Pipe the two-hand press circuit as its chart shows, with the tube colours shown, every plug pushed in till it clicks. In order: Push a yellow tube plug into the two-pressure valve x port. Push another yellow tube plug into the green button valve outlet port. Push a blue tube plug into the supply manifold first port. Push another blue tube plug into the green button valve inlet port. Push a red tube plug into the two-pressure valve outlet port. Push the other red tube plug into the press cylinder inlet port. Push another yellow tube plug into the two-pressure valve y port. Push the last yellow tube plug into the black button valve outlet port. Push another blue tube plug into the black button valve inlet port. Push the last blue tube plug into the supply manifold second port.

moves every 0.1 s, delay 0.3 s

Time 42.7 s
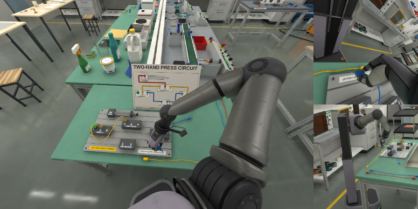C552 R493645294511599503422511438004t513525604i514546605m506538553r491536547e558548308

R449500508517508515500
R454501510518508515500
R459502511519507514500
R465502512519507514500
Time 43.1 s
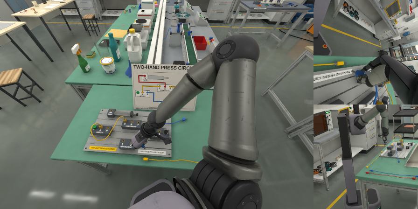C552 R474644297496597522415508449004t513525605i514546605m506538553r491536547e531535307

R468503512520507513500
R472504511520508513500
R476505509520508512500e457520489
R481507506519507511500e471526501
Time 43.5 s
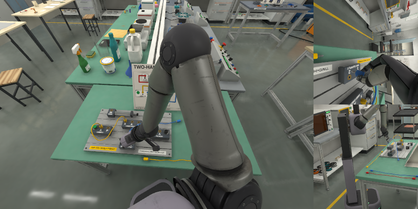C552 R461644302484589543409504458004t513525605i514546605m506538553r491536547e504531297

R486510504517506509500e482529510
R492509503513504506500t504519493i503483492e490526512
R496506501t503513496i501489496
Rt502511497i501492497
